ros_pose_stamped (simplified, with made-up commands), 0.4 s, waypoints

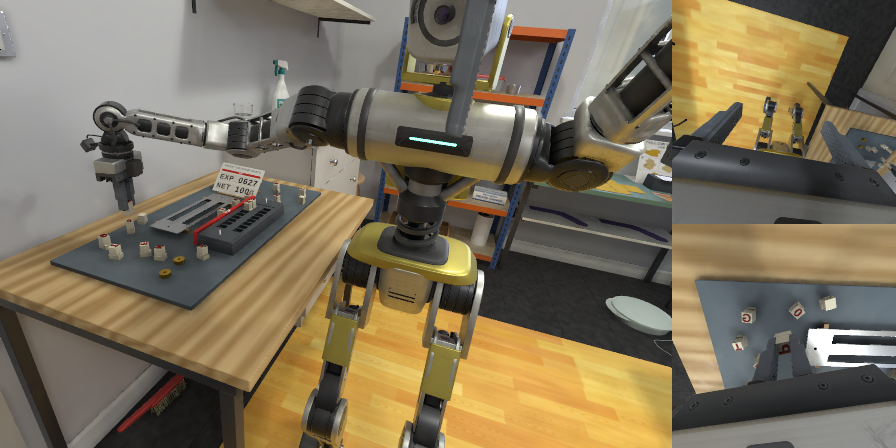R 82 -697 110, 0 -1 -100, -97 -26 0, 17. L 458 83 464, 0 0 -100, 0 -100 0, 110. Base. Camera 698 18 491, -87 -24 -43, -31 95 9
right_pose: {position: {x: 0.0815, y: -0.6971, z: 0.1103}, orientation: {x: 0.793, y: -0.610, z: 0.001, w: 0.002}}
right_gripper: {position: 0.0173}
left_pose: {position: {x: 0.4579, y: 0.0831, z: 0.4637}, orientation: {x: -1.000, y: 0.000, z: 0.001, w: 0.000}}
left_gripper: {position: 0.1100}
base: {forward: 0.0000, left: 0.0000, turn_left: 0.000}

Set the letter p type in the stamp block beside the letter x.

right_pose: {position: {x: -0.0053, y: -0.6172, z: 0.1150}, orientation: {x: 0.922, y: -0.386, z: -0.002, w: -0.001}}
right_gripper: {position: 0.0133}
left_pose: {position: {x: 0.4577, y: 0.0832, z: 0.4638}, orientation: {x: -1.000, y: 0.000, z: 0.000, w: 0.000}}
